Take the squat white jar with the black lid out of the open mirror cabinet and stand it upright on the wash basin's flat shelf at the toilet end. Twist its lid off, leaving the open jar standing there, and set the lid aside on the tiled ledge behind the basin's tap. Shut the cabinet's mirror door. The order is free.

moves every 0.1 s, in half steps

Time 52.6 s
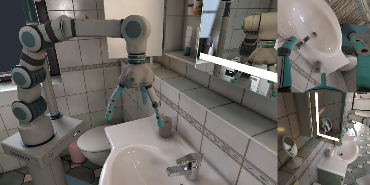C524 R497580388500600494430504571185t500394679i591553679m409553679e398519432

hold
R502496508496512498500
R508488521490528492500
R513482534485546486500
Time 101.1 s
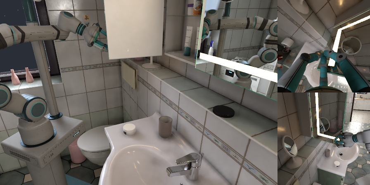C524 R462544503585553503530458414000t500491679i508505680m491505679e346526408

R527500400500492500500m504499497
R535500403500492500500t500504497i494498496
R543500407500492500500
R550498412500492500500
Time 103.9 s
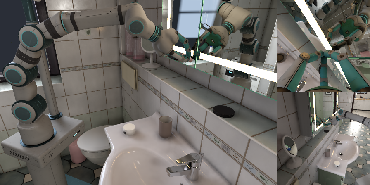C524 R551544447578554531557458430000t500491678i508506679m491505678e392520440

R482500492t500497500i499501499m499501500
R459500485t500477503i518512503m482511503
R439500476t500454503i540525503m465521503
R429504470500500500500t500457500i542524500m462522500
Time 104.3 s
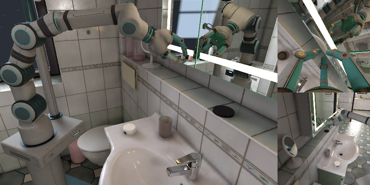C524 R543544444579553531557458429036t500470681i522515682m478514680e384518440

R424504470t500474498
R426506469t500486497i515507497m484509498
R427506471t500493499i506502499
R428506473
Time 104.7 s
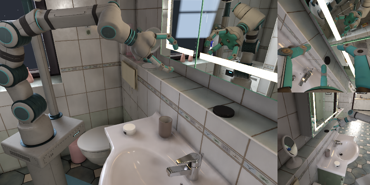C524 R527545438579552531556457429100t500440679i552531679m450530679e368516440

R439506476t500499500
R455504483i500500499m499500500
R476502491
Rt500501500i499499500
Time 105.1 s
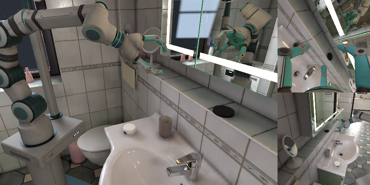C524 R517546434579553531556457429102t500439679i552531679m448530679e359516441

hold
hold
hold
hold
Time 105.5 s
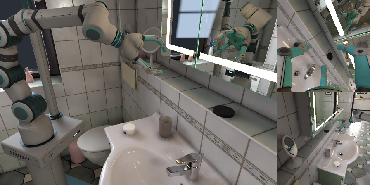C524 R517546434579553531557458429101t500440679i552530679m448530679e359516441

hold
hold
hold
hold
